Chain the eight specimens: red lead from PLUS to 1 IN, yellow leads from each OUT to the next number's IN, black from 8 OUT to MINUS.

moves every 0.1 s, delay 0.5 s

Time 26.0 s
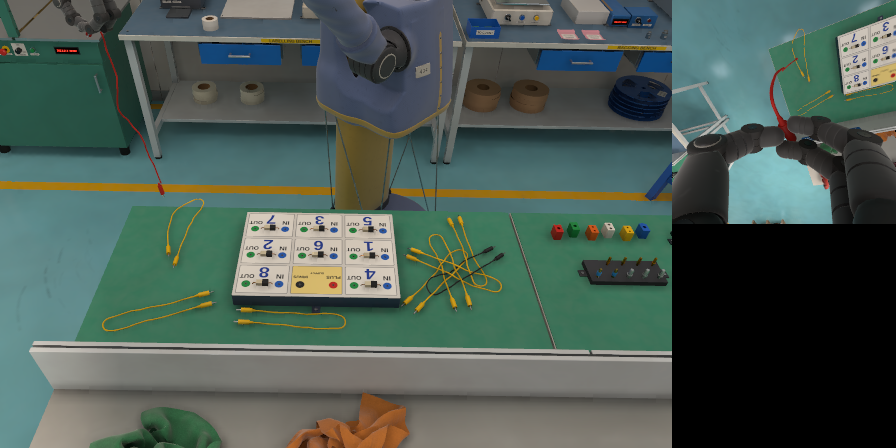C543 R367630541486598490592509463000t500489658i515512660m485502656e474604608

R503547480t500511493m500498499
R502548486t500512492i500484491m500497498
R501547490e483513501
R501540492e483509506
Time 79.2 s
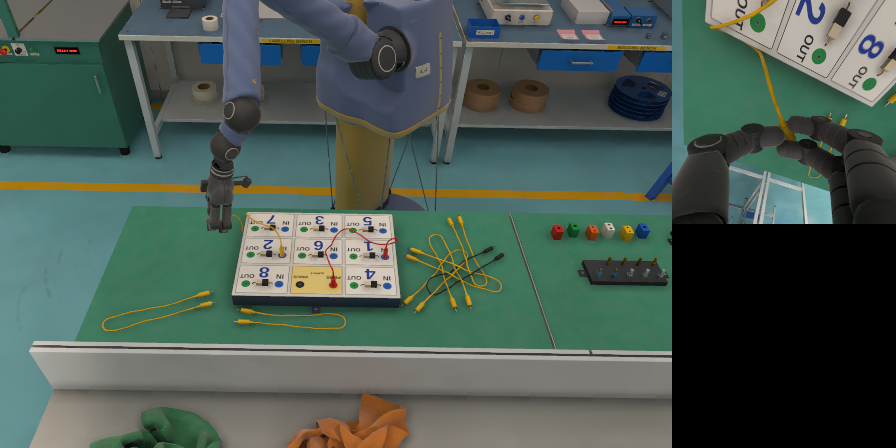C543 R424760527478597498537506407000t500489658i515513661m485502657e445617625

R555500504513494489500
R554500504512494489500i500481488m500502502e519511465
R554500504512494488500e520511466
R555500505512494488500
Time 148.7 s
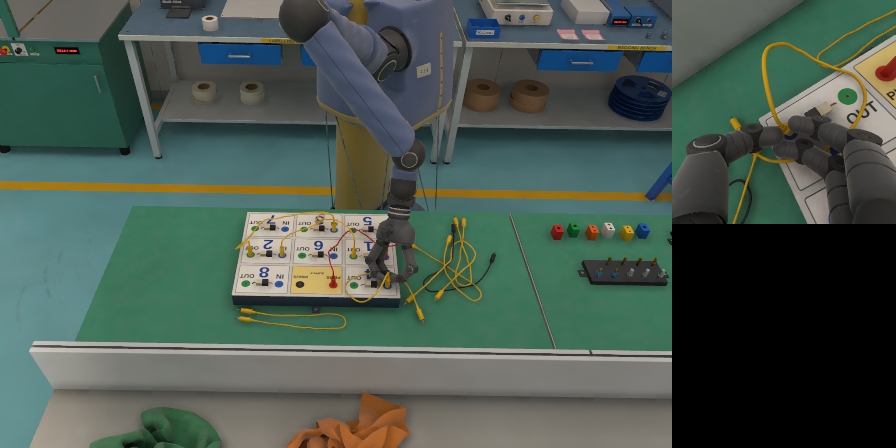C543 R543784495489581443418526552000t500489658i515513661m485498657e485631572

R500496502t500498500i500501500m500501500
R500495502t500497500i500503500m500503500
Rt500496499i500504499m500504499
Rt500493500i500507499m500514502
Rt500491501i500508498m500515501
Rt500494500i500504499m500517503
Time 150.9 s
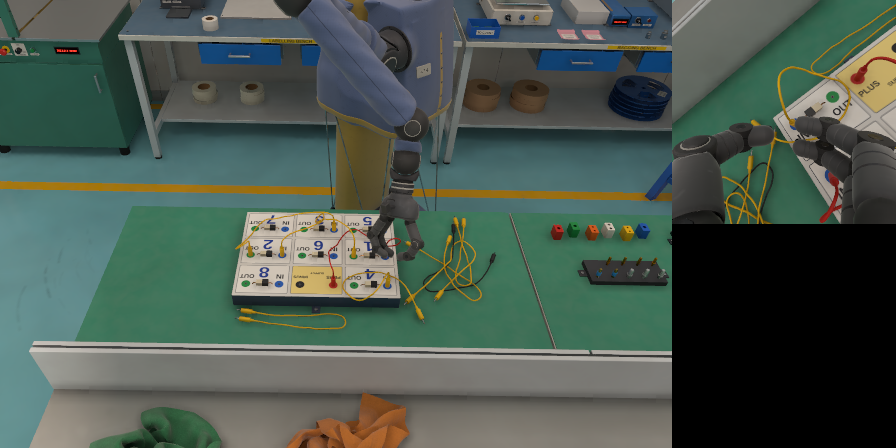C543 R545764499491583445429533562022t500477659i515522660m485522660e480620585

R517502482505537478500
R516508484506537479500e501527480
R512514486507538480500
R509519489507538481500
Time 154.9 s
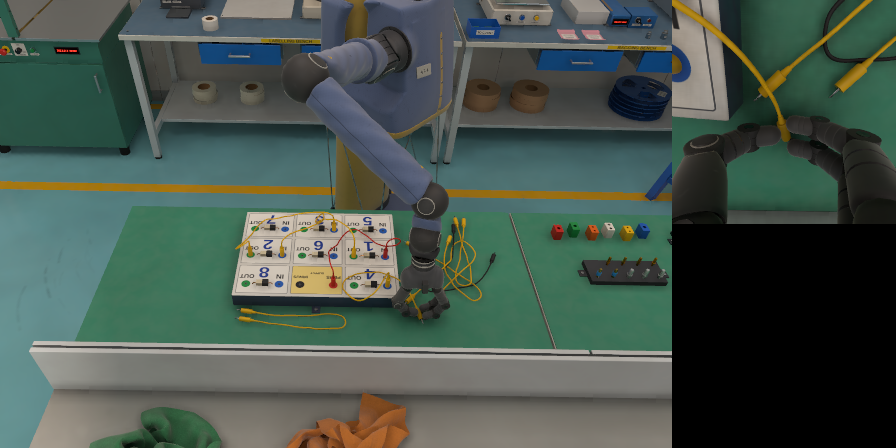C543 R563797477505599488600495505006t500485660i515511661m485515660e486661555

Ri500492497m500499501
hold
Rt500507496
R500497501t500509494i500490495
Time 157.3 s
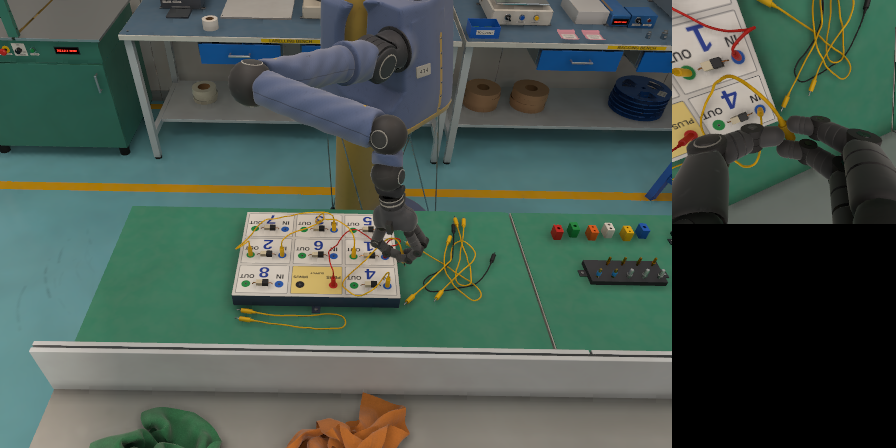C543 R548758493521597493590478463000t500489658i515512661m485502657e450675572

R494498509502505498500e492506506
R494498508502505498500i500482489m500504503e492502507
R494498508502504498500e493499507
R494498509502504499500e492498508
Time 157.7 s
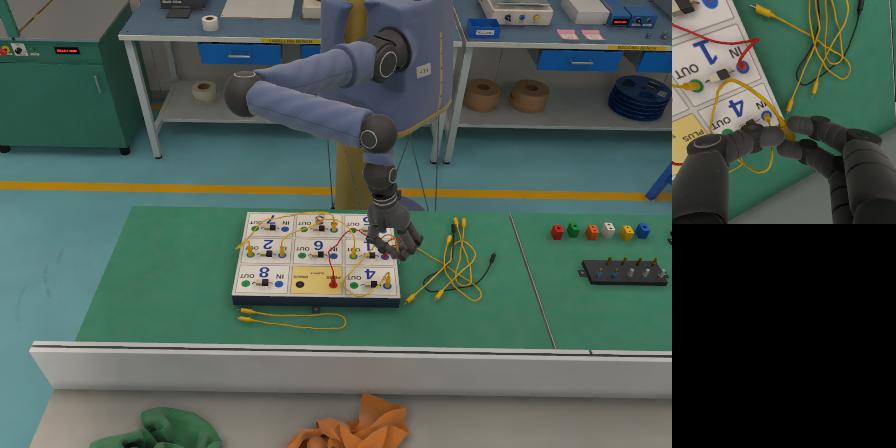C543 R545758496523597495587477456000t500489659i515512661m485502657e446684573

R491498511503506498500e489488514
R486499517505510496500e483471526
R481498521506513494500t500514489i500482488m500505504e480461535
R479497523507514494500e479468536
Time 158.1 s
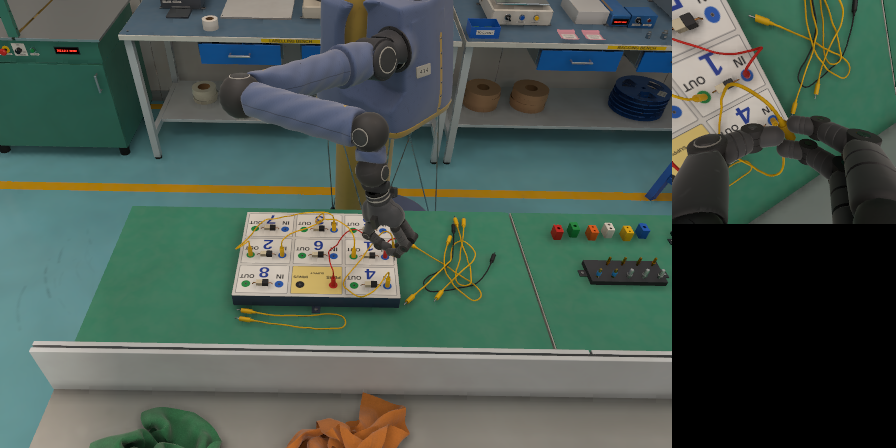C543 R543758499526596496583475449000t500489659i515512661m485502657e442686576

R477498526508516493500e478479537
R476499527510518492500
R474499530511518492500
R470499534513520492500
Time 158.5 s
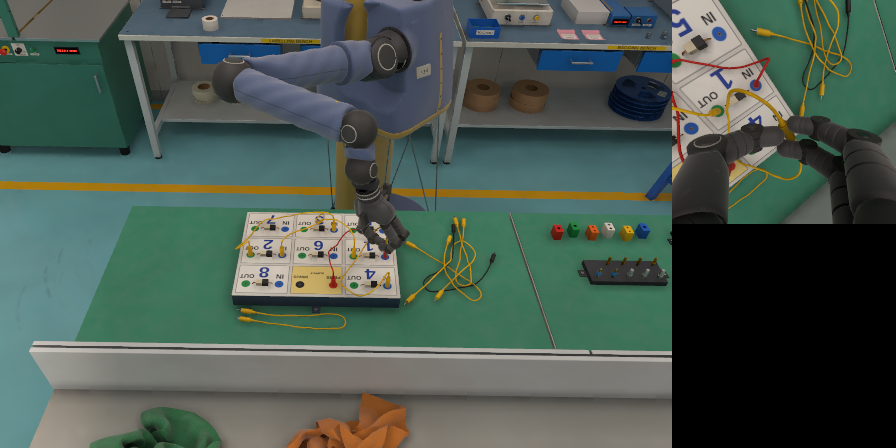C543 R537759506531595498572475436000t500489658i515512661m485502657e434675588

R466498538515522491500
R465498540516522491500i500481487m500506505
R465500540516521492500
R465502540517520493500
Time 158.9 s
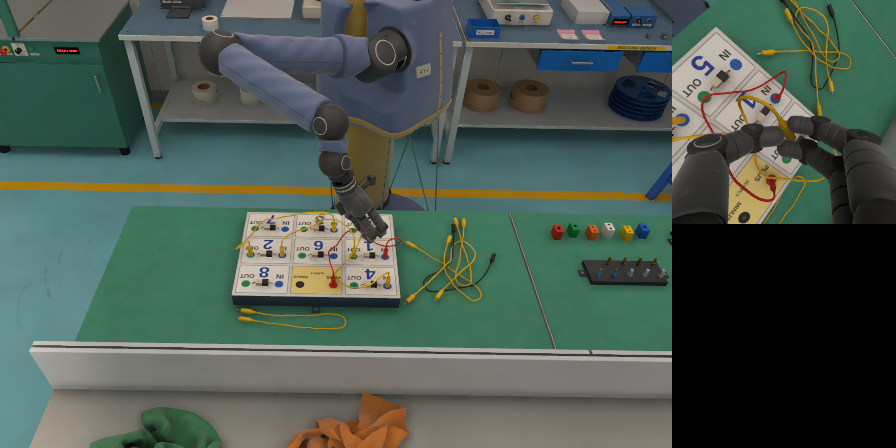C543 R528759516540592501553478418000t500489658i515512661m485503657e427668601

R465506540517518493500
R466516537515515494500
R472526530513513496500
R483533518510509497500
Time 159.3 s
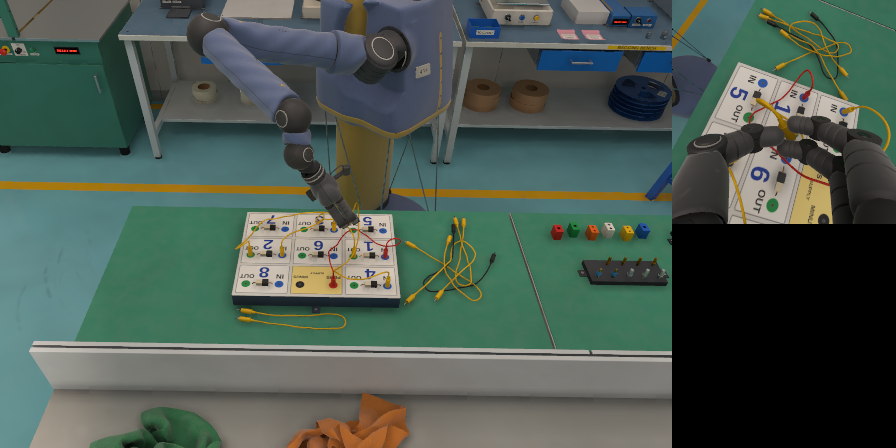C543 R513759533552585505521494402000t500489658i515513661m485503657e415666623

R493533507507505498500
R499525501
R501514500m500507506
R501505501500500501500
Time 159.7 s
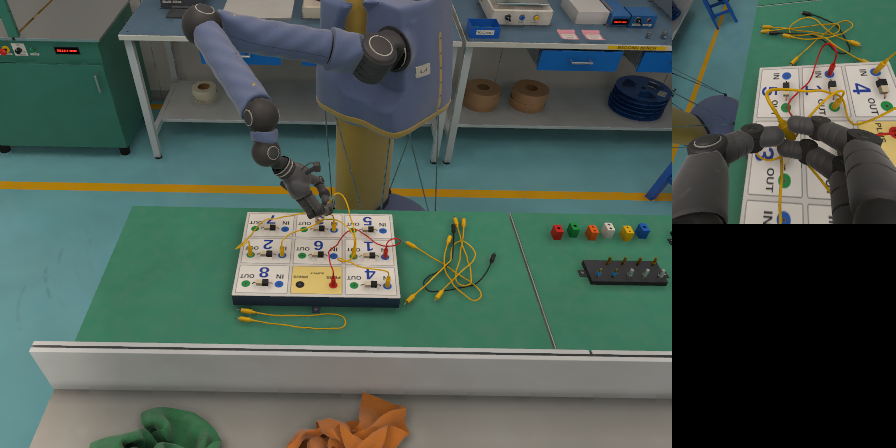C543 R498764550562578509494516401000t500489658i515513661m485503658e407669645

Rt500514490i500482491m500494495
hold
hold
hold
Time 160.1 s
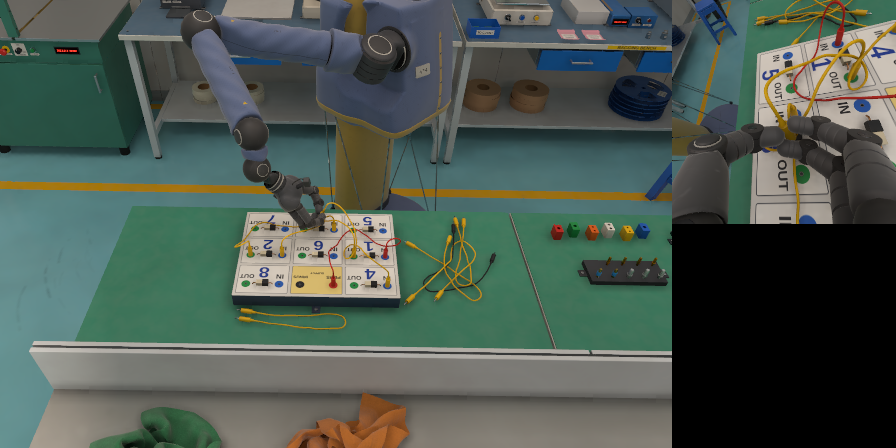C543 R495777553565575511488525404000t500489658i515513661m485503658e405674648

hold
R502499499
hold
hold
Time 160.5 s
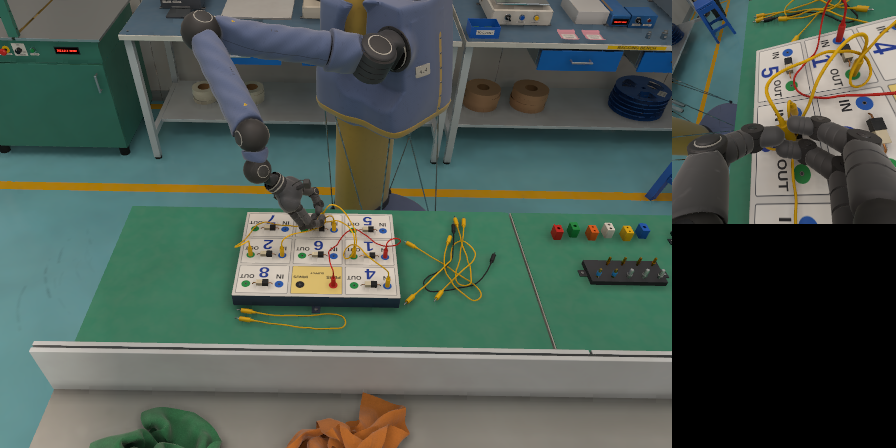C543 R495777553565575511488525404000t500489658i515512661m485501656e405674647

R501499500
hold
hold
R498499500t500512492i500484493m500497498
R492499500t500511493i500485494m500498499
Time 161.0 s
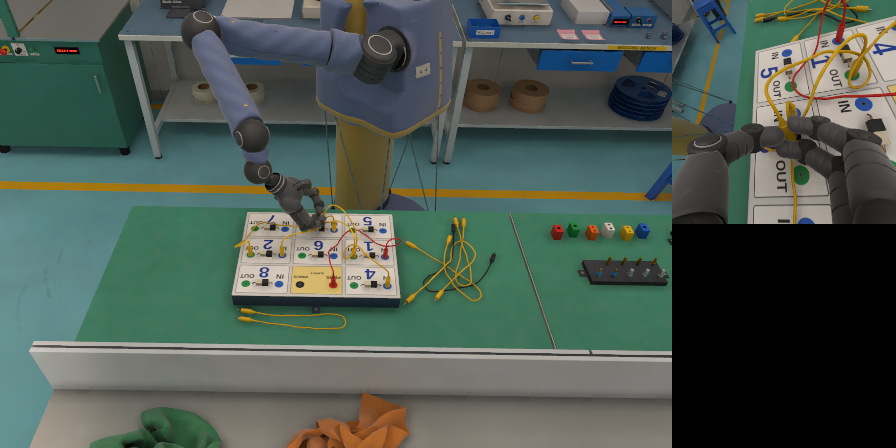C543 R495777553565575511488525404000t500489658i515512661m485501656e405674647

R485500500t500510494i500486495m500499500
R481501500t500509494
R483503500i500487495m500499500
R490507501t500509494
R496506501
Ri500488494m500500499
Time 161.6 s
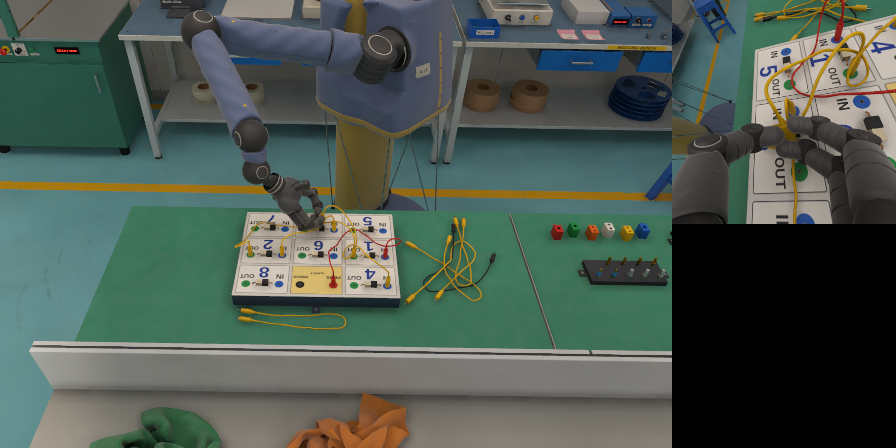C543 R493778552565575511488525404000t500489659i515512661m485501656e405674647

Rt500509494
hold
hold
R501500500
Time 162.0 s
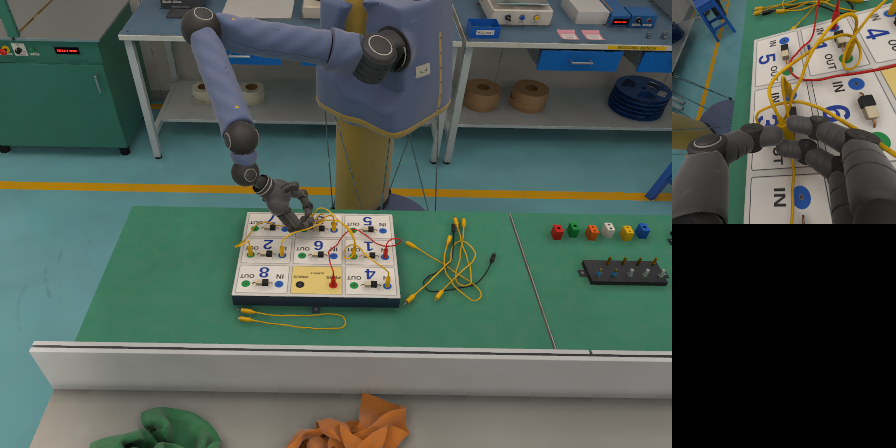C543 R486780552565575511488525404000t500488660i515512662m485502657e405672648

R500502500
R500504500
R499504499
R499503499
R499502500
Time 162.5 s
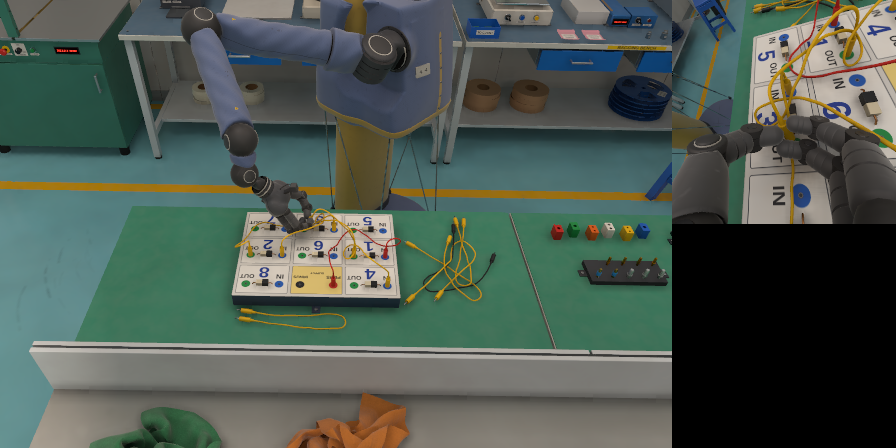C543 R486780552565575511488525404000t500488660i515512662m485502657e405672648

R498501500
R497500500
R497500499
R496499499
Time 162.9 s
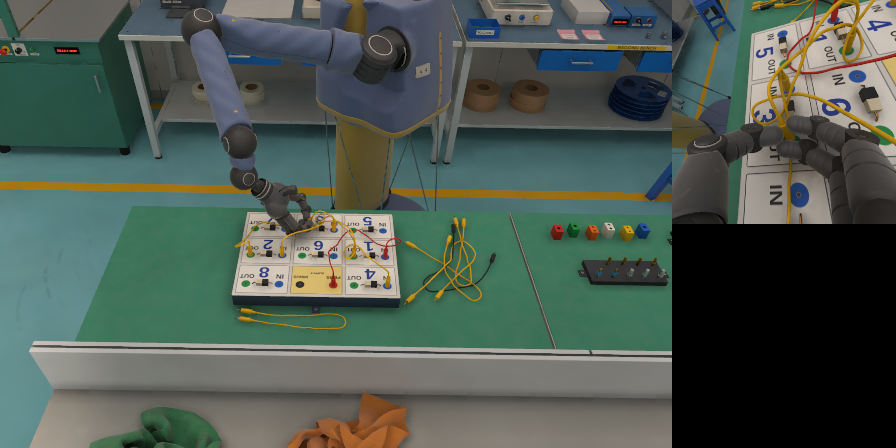C543 R485782552565575511488525404000t500488660i515511662m485502657e405672647

R495499499
R495499499
R495499498
R495500498
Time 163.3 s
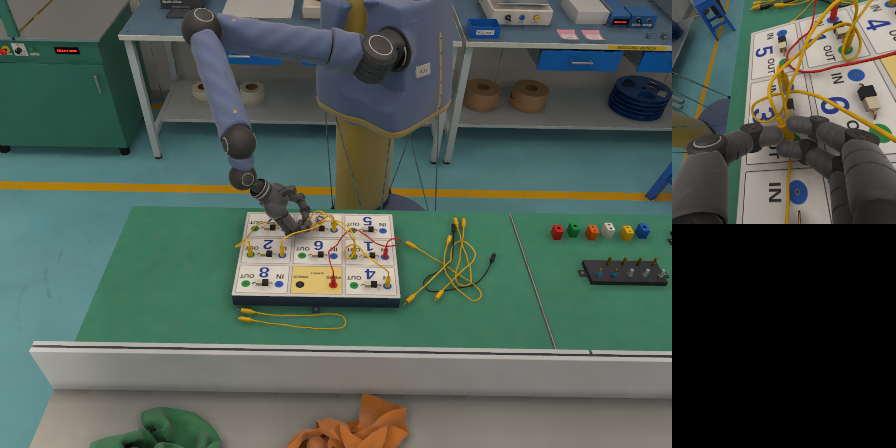C543 R484782551565575511488525404000t500488660i515511662m485502657e405672647

R495500499
hold
hold
hold
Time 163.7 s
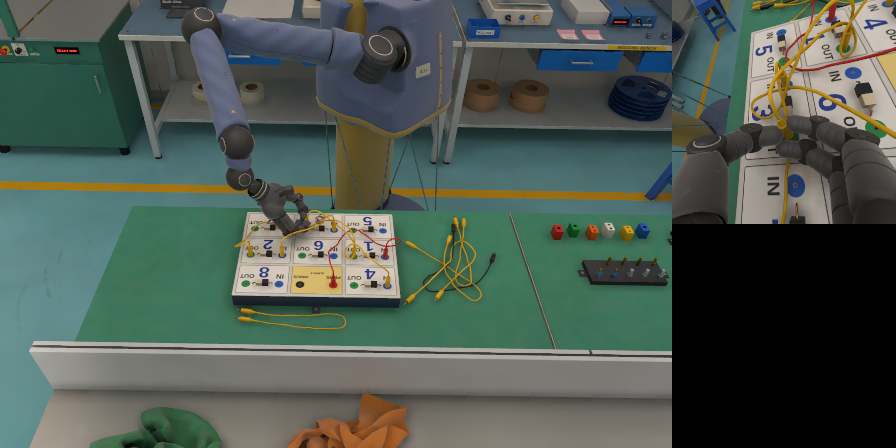C543 R483782551565575511488525404000t500487660i515512662m485502657e405672647

hold
R500496501t500514491i500485492m500497499
R501492501t500517488i500482490m500494497
R503487501t500518488
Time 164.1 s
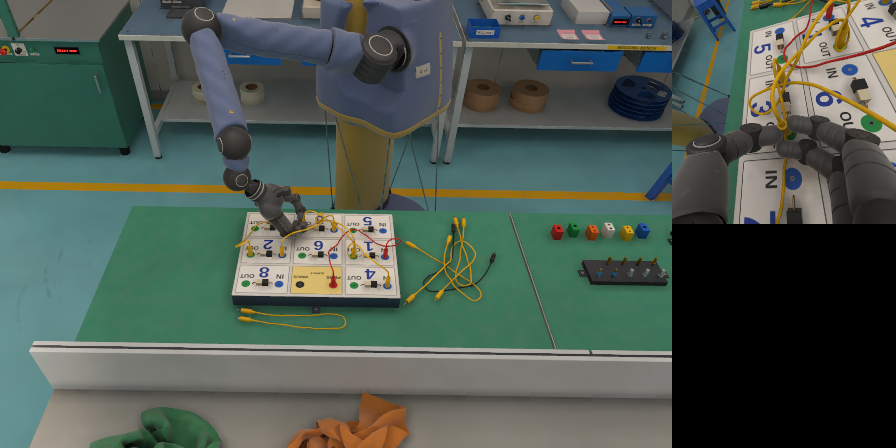C543 R481782550565575511488525404000t500487660i515512662m485502657e406671647

R507484501t500516489
R513488502t500514490m500496498
R518494503
R520499503
R520500503
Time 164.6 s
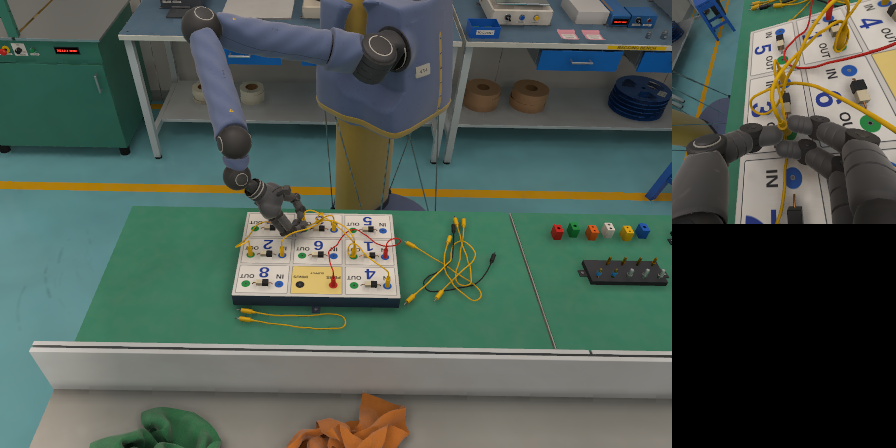C543 R481781550565575511488525404000t500488660i515512663m485501656e406671647

R518500503t500516489i500481490m500495497
R516500503
R511500502
R507499501
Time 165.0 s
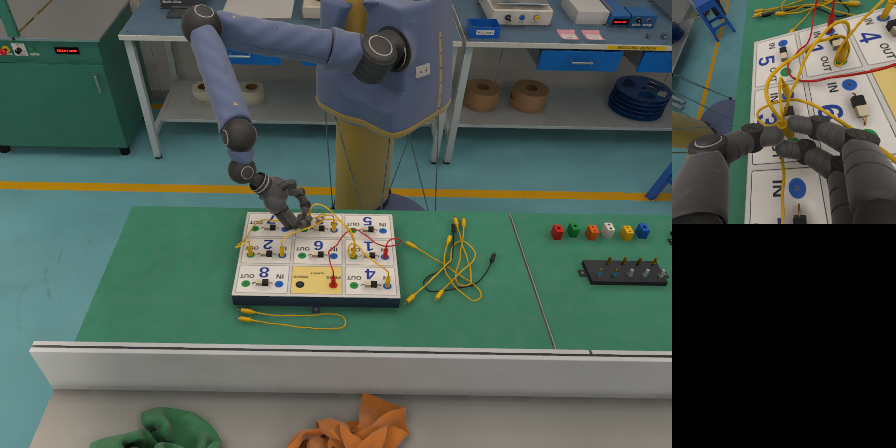C543 R486776551565575511488525404000t500489660i515512662m485500657e405670648

R504499501
hold
hold
hold
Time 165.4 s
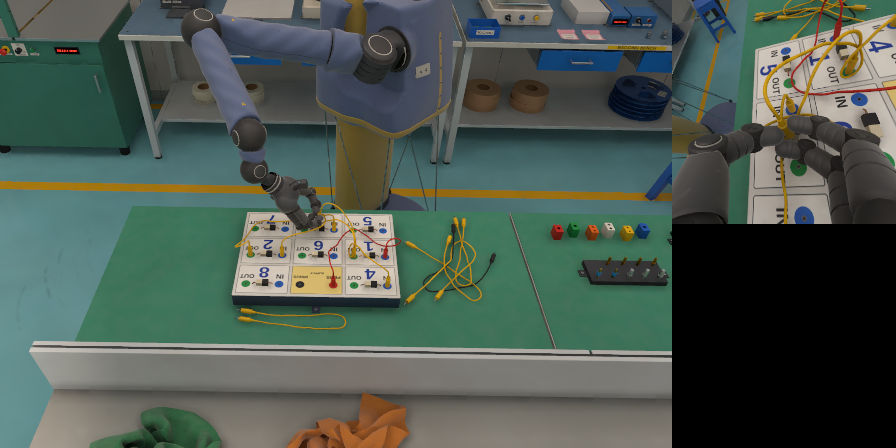C543 R494777552565575511488525404000t500489660i515512662m485500657e405673647

hold
hold
R500493500
R498487499
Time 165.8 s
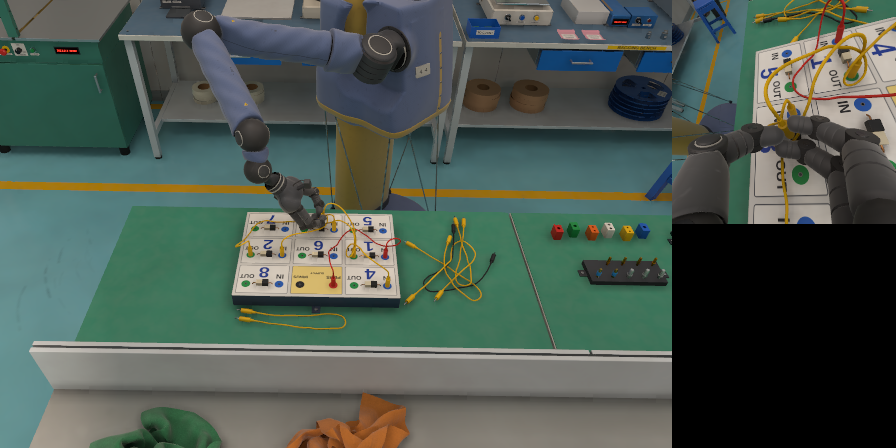C543 R495777552565575511488525404000t500489660i515512662m485500657e405674647

R491488498
R484493498
R480498497
R480503497
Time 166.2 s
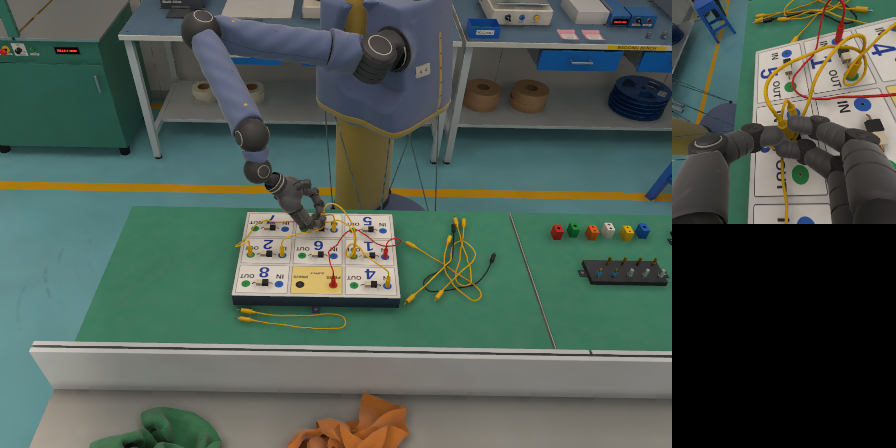C543 R495777552565575511488525404000t500489660i515512662m485500657e405674647

R486511498
R492516499500500501500
R496514500
R498509502
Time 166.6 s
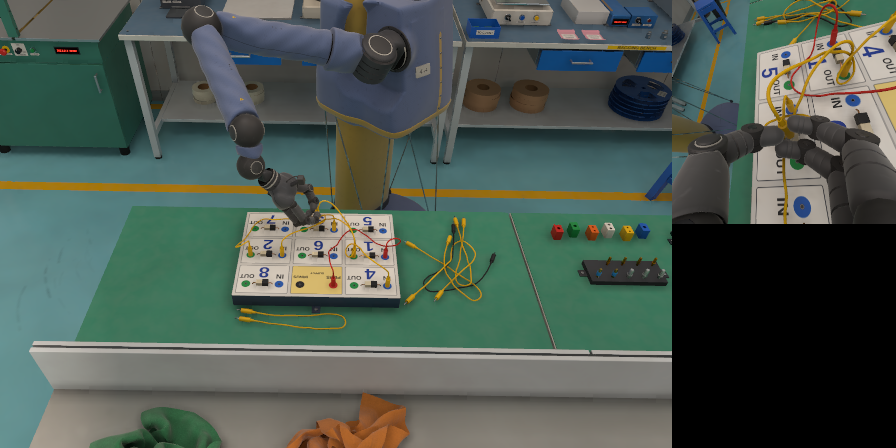C543 R490773551565575511488525404000t500489660i515512662m485500657e405671648

R500503507
R500500512
R500499517
R500499520
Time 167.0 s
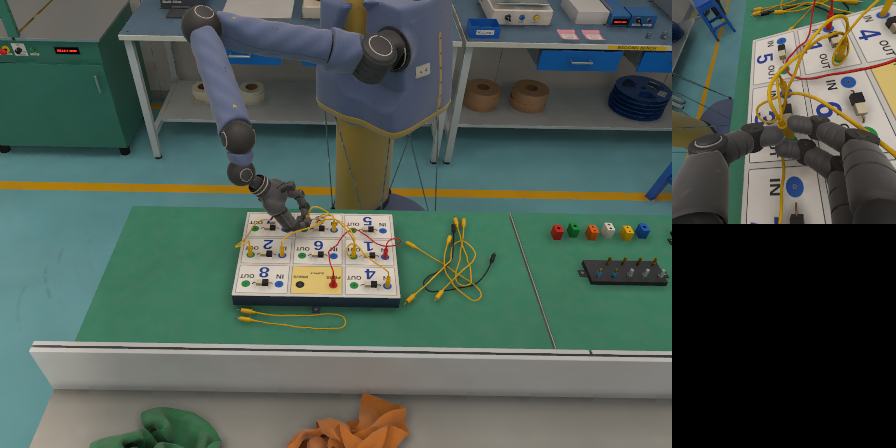C543 R484778550565575511488525404000t500489660i515512662m485500657e406670647

R500498518
R501498512
R502495500
R504492489
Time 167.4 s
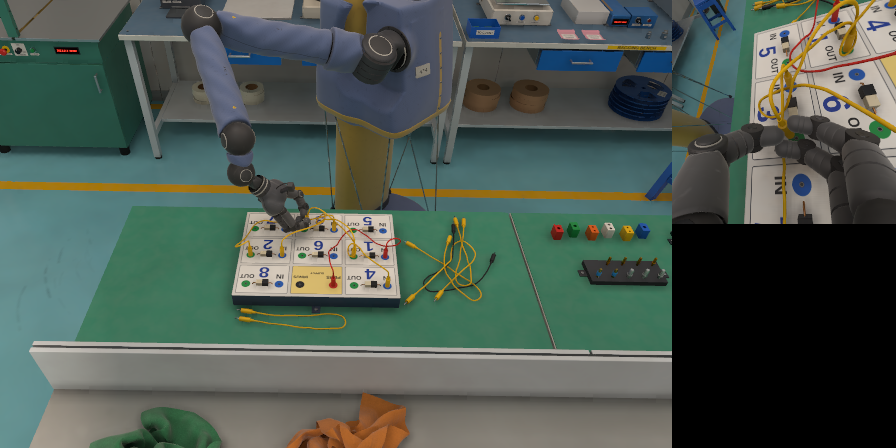C543 R483780554564576511487525404000t500489660i515512662m485500657e405670649

R509489484e501506483
R513489483
R512491488
R510494494
